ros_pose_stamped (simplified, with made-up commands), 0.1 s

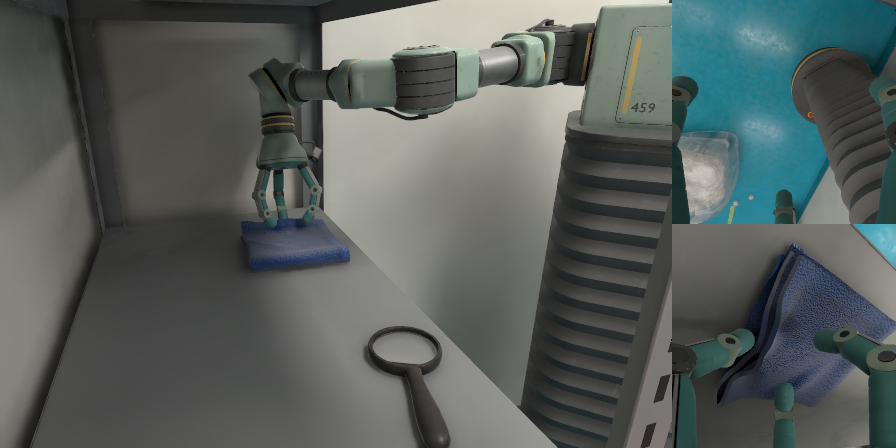R 412 -588 996, 22 22 -95, 68 67 31, 56, tips 0 -36 146, 31 18 147, -31 18 147. L 418 141 1151, 0 0 -100, 0 -100 0, 142, tips 0 82 147, 71 -41 147, -71 -41 147. Camera 1093 -154 1275, -84 -42 -34, -44 90 0
right_pose: {position: {x: 0.4117, y: -0.5880, z: 0.9959}, orientation: {x: 0.381, y: 0.911, z: 0.145, w: 0.061}}
right_gripper: {position: 0.0561}
right_thumb: {thumb_x: 0.0000, thumb_y: -0.0361, thumb_z: 0.1463}
right_index: {index_x: 0.0310, index_y: 0.0182, index_z: 0.1465}
right_middle: {middle_x: -0.0312, middle_y: 0.0182, middle_z: 0.1465}
left_pose: {position: {x: 0.4179, y: 0.1409, z: 1.1514}, orientation: {x: -1.000, y: -0.001, z: 0.001, w: 0.000}}
left_gripper: {position: 0.1421}
left_thumb: {thumb_x: 0.0000, thumb_y: 0.0820, thumb_z: 0.1466}
left_index: {index_x: 0.0711, index_y: -0.0410, index_z: 0.1465}
left_middle: {middle_x: -0.0711, middle_y: -0.0410, middle_z: 0.1465}

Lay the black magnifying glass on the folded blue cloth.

right_pose: {position: {x: 0.4095, y: -0.5903, z: 0.9969}, orientation: {x: 0.381, y: 0.911, z: 0.145, w: 0.061}}
right_gripper: {position: 0.0563}
right_thumb: {thumb_x: 0.0000, thumb_y: -0.0367, thumb_z: 0.1467}
right_index: {index_x: 0.0310, index_y: 0.0184, index_z: 0.1465}
right_middle: {middle_x: -0.0312, middle_y: 0.0183, middle_z: 0.1466}
left_pose: {position: {x: 0.4179, y: 0.1409, z: 1.1514}, orientation: {x: -1.000, y: -0.002, z: 0.001, w: -0.001}}
